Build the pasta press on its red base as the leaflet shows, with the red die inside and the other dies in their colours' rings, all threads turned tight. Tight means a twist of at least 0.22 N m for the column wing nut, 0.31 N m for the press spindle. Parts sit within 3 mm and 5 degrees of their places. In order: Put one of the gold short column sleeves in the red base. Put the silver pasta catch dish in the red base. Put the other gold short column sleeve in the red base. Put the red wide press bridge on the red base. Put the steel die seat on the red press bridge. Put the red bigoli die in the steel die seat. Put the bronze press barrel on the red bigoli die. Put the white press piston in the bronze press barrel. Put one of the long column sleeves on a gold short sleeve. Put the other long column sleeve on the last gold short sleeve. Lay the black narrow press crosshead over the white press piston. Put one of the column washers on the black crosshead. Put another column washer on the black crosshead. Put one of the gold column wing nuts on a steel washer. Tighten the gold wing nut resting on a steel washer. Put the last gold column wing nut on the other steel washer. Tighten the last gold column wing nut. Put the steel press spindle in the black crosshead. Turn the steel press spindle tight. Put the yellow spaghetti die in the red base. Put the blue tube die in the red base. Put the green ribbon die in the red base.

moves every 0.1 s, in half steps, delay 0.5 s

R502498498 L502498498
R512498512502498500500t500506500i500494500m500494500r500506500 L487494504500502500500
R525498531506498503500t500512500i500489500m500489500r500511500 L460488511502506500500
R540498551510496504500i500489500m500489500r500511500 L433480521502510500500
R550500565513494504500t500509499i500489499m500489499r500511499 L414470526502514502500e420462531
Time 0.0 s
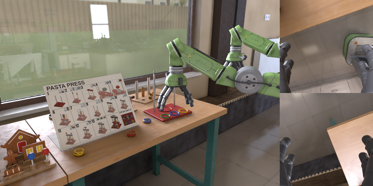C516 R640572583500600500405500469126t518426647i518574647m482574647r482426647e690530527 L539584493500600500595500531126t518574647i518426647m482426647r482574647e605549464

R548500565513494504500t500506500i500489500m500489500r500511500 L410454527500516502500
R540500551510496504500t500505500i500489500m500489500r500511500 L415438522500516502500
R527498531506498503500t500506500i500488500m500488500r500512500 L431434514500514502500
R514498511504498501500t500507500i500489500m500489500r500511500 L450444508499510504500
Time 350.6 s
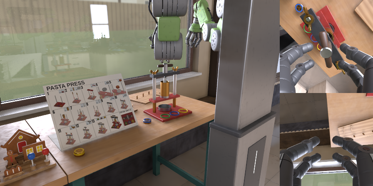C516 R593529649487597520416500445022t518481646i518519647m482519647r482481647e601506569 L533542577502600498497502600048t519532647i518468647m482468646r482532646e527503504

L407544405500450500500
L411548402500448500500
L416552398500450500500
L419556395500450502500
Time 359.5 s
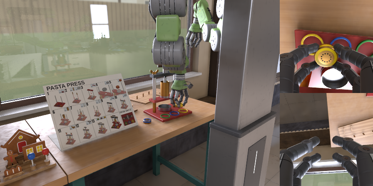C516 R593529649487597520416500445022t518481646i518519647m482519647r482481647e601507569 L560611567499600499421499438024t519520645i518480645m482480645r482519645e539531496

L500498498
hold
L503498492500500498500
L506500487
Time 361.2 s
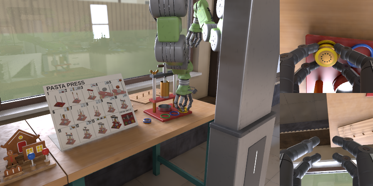C516 R593529649487597520416500445022t518481646i518519647m482519647r482481647e601507569 L564616568500600500421500439025t519520646i518479646m482480645r482520645e540531498

Lt499512501i500489501m500489501r500513501
Lt499509501i500488501r500514501
Lt500503501i500495501m500496501r500513502
L499486496t500499500i500500501r500503500
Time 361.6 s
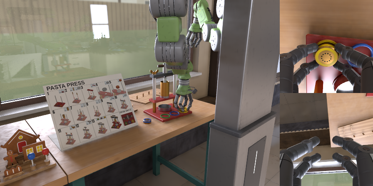C516 R593529649487597520416500445022t518481646i518519647m482519647r482481647e601507569 L564616568500600500421500438029t519522645i518477645m482478645r482521645e540531498

L499462496i500502500r500498500
L488446486500498500500t500499500r500496500
L469444466498492500500i500501500
L448450447498488500500e468510440
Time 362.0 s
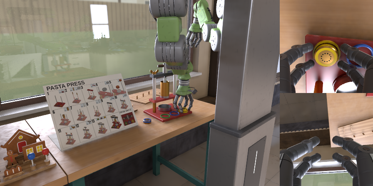C516 R593529649487597520416500445022t518481646i518519647m482519647r482481647e601507569 L564617568500600500421500439051t519533646i518466646m482468646r482534646e540532498

L433454432500486500500
L422464422500484500500
L417474419498484502500
L414488420498484502500
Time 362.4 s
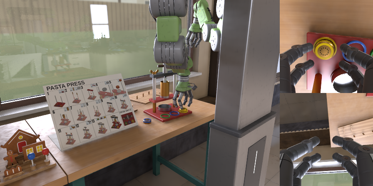C516 R593529649487597520416500445022t518481646i518519647m482519647r482481647e601507569 L561608566500600500422500437048t519532646i518468646m482468647r482533646e538531493

L412506424498484502500
L406520435498482502500
L399526450500482502500
L396526470500484502500
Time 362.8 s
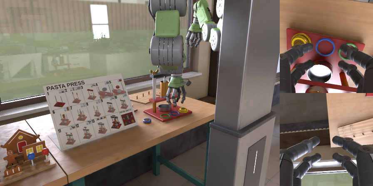C516 R592529649487597520416500445022t518481646i518519647m482519647r482481647e601507569 L546600551501600501430501429048t519532646i518468647m482468647r482532646e530533475

L397526486500486502500
L415524500500488502500
L443528502500490502500
L469524501500494502500
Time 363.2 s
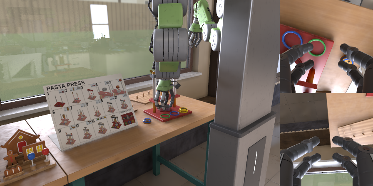C516 R593529649487597520416500445022t518481646i518519647m482519647r482481647e601507569 L527603539501600501438501421048t519532646i518468647m482468647r482532646e525535461

hold
hold
hold
hold
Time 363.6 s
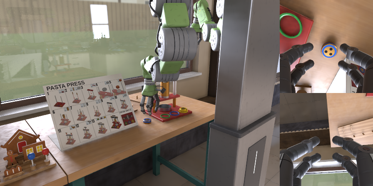C516 R593529649487597520416500445022t518481646i518519647m482519647r482481647e601507569 L510608538501600500446500416048t519532646i518468647m482468647r482532646e522537462

L498522498
L496546499
L496552497
L498540498
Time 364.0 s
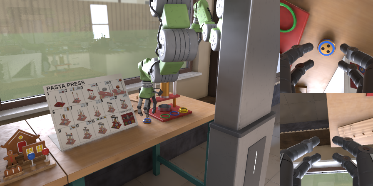C516 R593529649487597520416500445022t518481646i518519647m482519647r482481647e601507569 L509610538500600500447500416048t519532646i518468647m482468647r482532646e522537462

L501522496
hold
L501500496
hold
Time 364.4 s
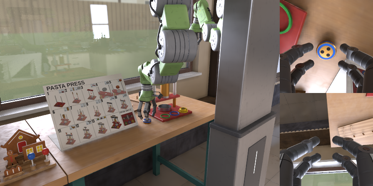C516 R593529649487597520416500445022t518481646i518519647m482519647r482481647e601507569 L508617538500600500447500415048t519532646i518468647m482468647r482532646e522539464

Lt500497500i500503500m500503500r500498500
Lt500492500i500509500m500508500r500492500
Lt500488500i500512500m500512500r500488500
Lt500488500i500512500m500512500r500489500
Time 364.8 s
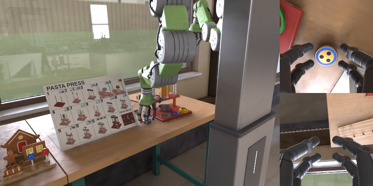C516 R593529649487597520416500445022t518481646i518519647m482519647r482481647e601507569 L508620538500600500446500416048t519532646i518468647m482468647r482532646e522540464

Lt500493500i500507500m500511500r500489500
Lt500495498i500509497m500508497r500493498
Lt500488494i500520491m500519491r500482492
Lt500485493i500523489m500522489r500479490
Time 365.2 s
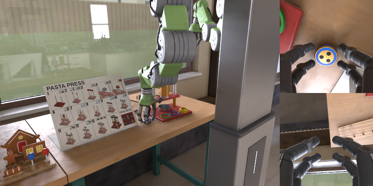C516 R593529649487597520416500445022t518481646i518519647m482519647r482481647e601507569 L508620538500600500447500416034t519525647i518475647m482474647r482526646e522540464

Li500521491m500520491r500480491
Li500519492m500519493r500480492
Lm500518493
hold
